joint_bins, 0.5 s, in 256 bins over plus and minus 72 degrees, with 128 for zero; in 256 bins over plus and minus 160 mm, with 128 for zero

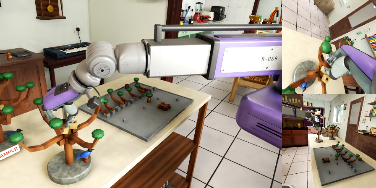R joints -66 88 126 -21 -52 5, 389 635 201, 27 -13 -95, 46 89 1, 7, tips 15 36 121, 23 58 122, 6 58 123, -8 28 64, -17 31 56. Torso joints 706. Base. Camera -132 765 531, 72 -55 -42, -59 -81 5

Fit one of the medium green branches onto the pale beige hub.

128 126 128 128 130 129 0 128 128 128 128 128 128 128 128 128 128 128 128 128 128 128 128 128 128 128
